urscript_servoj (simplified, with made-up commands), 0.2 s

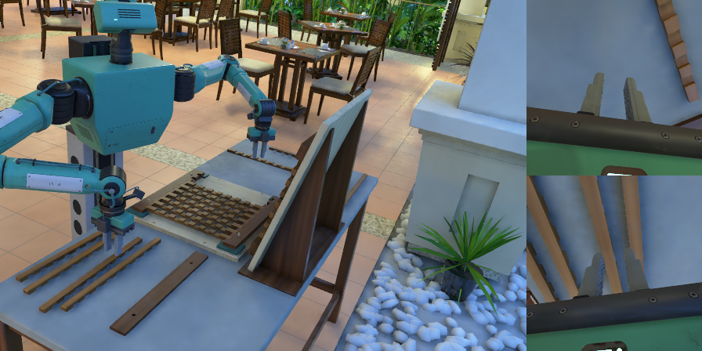R joints 75 65 -87 120 79 -84 -51, 480 -312 55, 0 0 -100, 96 27 0, 26. L joints 89 112 -103 133 -99 80 -3, 285 515 72, 0 0 -100, 41 91 0, 26. Torso joints 612. Base. Camera 1467 -943 863, -56 71 -43, 74 66 13
right: servoj([1.3088, 1.1319, -1.5143, 2.0904, 1.3815, -1.4676, -0.8823])
right: rq_move(195)
left: servoj([1.5553, 1.9563, -1.7959, 2.3146, -1.7323, 1.3908, -0.0508])
left: rq_move(195)
set_torso([0.612])
set_base([0.000, 0.000, 0.0000])

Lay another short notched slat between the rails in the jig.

right: servoj([1.3090, 1.1319, -1.5142, 2.0906, 1.3816, -1.4685, -0.8824])
left: servoj([1.5479, 2.0068, -1.7856, 2.2853, -1.7274, 1.3817, 0.0353])
set_base([0.000, 0.000, 0.0002])
